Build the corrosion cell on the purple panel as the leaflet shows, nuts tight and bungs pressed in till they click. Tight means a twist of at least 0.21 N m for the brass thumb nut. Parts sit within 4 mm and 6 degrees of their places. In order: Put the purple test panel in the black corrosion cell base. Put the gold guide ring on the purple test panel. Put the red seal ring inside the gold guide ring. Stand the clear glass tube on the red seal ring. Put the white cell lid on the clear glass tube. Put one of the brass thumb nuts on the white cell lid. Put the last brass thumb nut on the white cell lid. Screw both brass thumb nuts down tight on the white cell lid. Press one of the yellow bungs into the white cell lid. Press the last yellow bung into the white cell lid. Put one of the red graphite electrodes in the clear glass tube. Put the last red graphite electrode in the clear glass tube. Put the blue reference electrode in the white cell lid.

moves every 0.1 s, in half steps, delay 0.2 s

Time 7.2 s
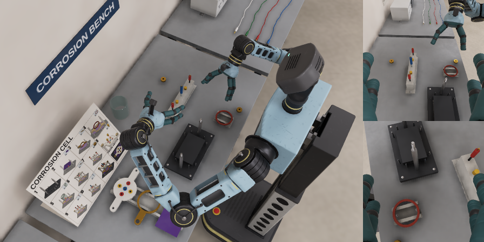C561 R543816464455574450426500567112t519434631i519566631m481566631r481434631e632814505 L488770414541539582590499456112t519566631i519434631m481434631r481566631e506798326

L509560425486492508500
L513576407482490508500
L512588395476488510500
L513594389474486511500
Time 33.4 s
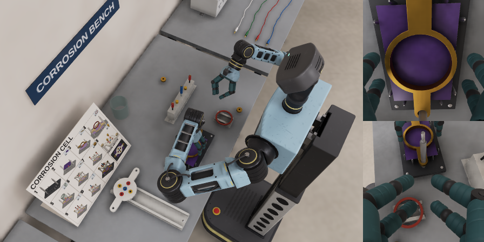C561 R547825462459571443420500559015t519483629i519514628m481514628r481486628e640816501 L514854417498600496414500550100t519558631i519442632m481442631r481558631e497792345

R572598455494494503500t500501500i500499500m500499500r500501500 L439476537499566502500t500489501i500517502m500518502r500482502
R556578465496498503500t500509497i500486494m500486494r500514494e563490457 L436476538502568501500t500497501i500504501m500505501r500495501
R539560476497498501500t500495503i500509504m500509504r500490504 L433476539501568503500t500491500i500512500m500513500r500487500
R521534487t500496502i500508503r500492503 L432476540500568504500t500506499i500492498m500491498r500509498
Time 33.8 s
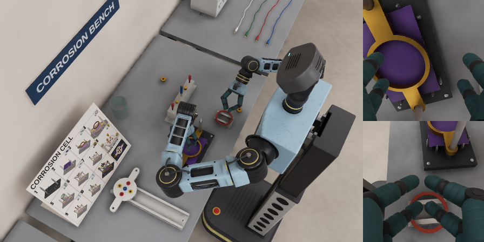C561 R560844455461567436415500552002t519489628i519507627m481507627r481493627e657814493 L506850422497600496435501576087t519552632i519449633m481449632r481550632e495788349

R510516494 L429476541498568508500
L430476544498568512500r500511499
L430476544499568515500
L428474543500566521500
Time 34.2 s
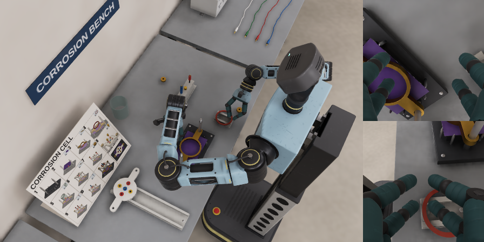C561 R565851452461566435414500551014t519484631i519514630m481514631r481486631e662813489 L494846429494600498470501596085t519551632i519450632m481451632r481549632e494785354

L426474544503564524500
L423474544505562528500m500499500
L420474545509562530500
L417474548511560534500
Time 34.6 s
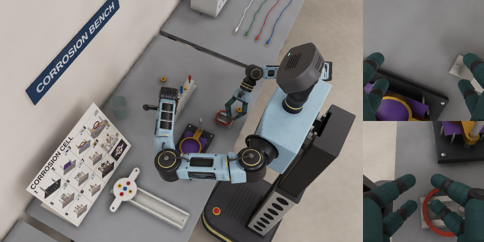C561 R565852452461566435414500551016t519484631i519516631m481516631r481484631e663813489 L483842436486599500505501600092t519554631i519446631m481446631r481554631e494781360

L413472550516558536500
L407470554522552539500
L398468556527546542500
L389466560533532548500
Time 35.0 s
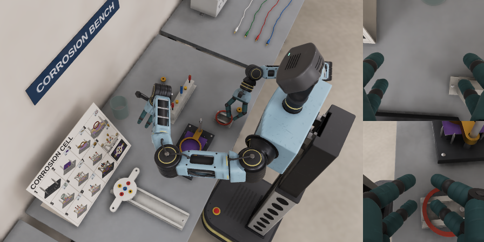C561 R565852452461566435414500551016t519484631i519516631m481516631r481484631e662813489 L466837446470594515544500590092t519554631i519446631m481446631r481554631e493778362

L386466565538520551500
L396470561537510548500
L408474555536504543500
L429480541529502534500e507514524
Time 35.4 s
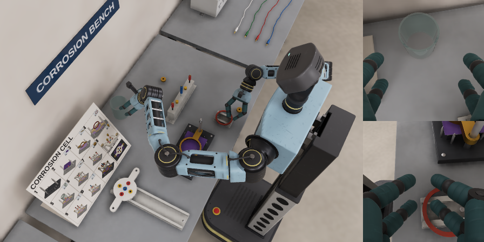C561 R565852452461566435414500551016t519484631i519516631m481516631r481484631e663813489 L447832457453580537562500578092t519554631i519446631m481446631r481554631e493779363

L452484529522500526500
L474492513514500517500
hold
hold
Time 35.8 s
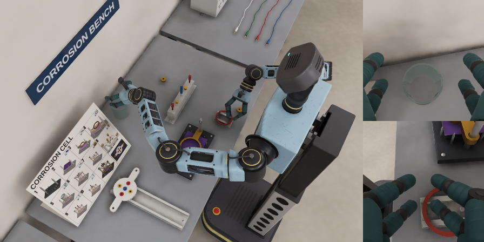C561 R565852452462566435414500551016t519484631i519516631m481516631r481484631e663813489 L433827466439561550564500577092t519554631i519446631m481446631r481554631e495781367

L503498499
L503498499
hold
hold
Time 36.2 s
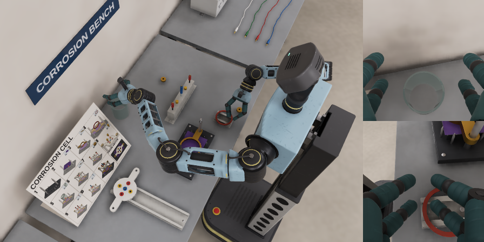C561 R565852452462566435414500551016t519484631i519516631m481516631r481484631e663813489 L432827466437557552564500577092t519554631i519446631m481446631r481554631e495782368

hold
R499498497
hold
hold
R501500498
L501498498
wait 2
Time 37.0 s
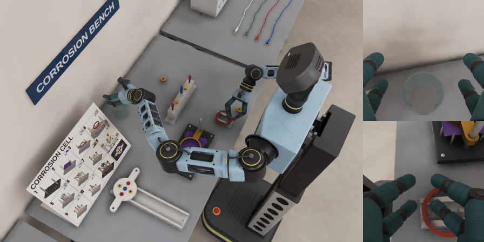C561 R564852452462566435414500551016t519484631i519516631m481516631r481484631e662813489 L432827467437557552564500577092t519554631i519446631m481446631r481554631e495782368

R501514498
R501528498
R501540498501502503500
R501542498
R501542498
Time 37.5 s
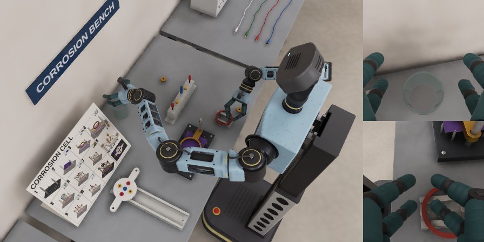C561 R564854452461566435414500551016t519484631i519516631m481516631r481484631e662814488 L432827467437557552564500577092t519554631i519446631m481446631r481554631e495782368

R503536499500500500500t500505500i500496500m500495500r500505500
R501526498
R501514498t500505500i500496500m500495500
Rt500505500i500496500m500495500r500505500
